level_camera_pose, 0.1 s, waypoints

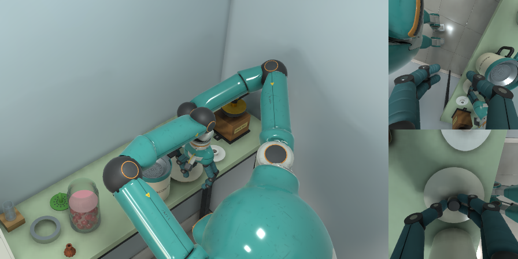R 62 1443 1351, 0 100 1, 74 0 -68, 16, tips 0 -18 145, 12 16 147, -12 16 146. L 90 1260 1121, 0 100 0, -88 0 47, 49, tips 0 34 145, 12 -32 146, -12 -33 147. Base. Camera 1477, 5 69 72, 100 -7 0
R516861588500600501574500432016t500500500i500500500m500500500 L523815530500600500412500547049t500500500i500500500m500500500 B500500500

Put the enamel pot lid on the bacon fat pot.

R512844597500600501574500432002t500516492i500486495m500489495 L522815530500600500412500547050
